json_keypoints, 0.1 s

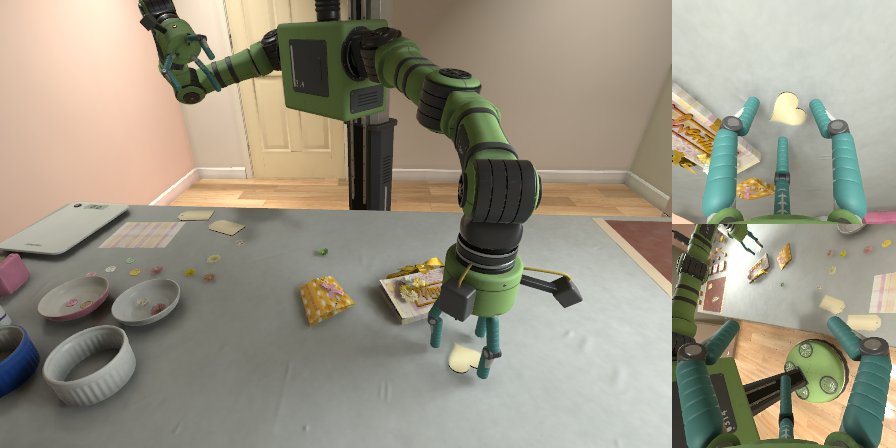R 406 -20 301, -1 78 -63, 96 -17 -22, 102. L 410 671 21, 0 0 -100, 48 88 0, 66. Camera 753 814 412, -56 -66 -50, -74 67 -4
{"right": {"points": [407.3, -113.3, 376.5, 347.9, -9.3, 315.1, 464.9, -30.1, 287.8]}, "left": {"points": [410.4, 671.0, 140.9, 431.0, 708.7, 21.0, 390.0, 633.7, 20.8]}}

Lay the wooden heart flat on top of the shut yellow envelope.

{"right": {"points": [407.4, -113.3, 376.4, 348.0, -9.3, 315.1, 465.0, -30.1, 287.7]}, "left": {"points": [411.1, 670.8, 138.9, 431.3, 708.8, 18.9, 390.7, 633.5, 18.8]}}
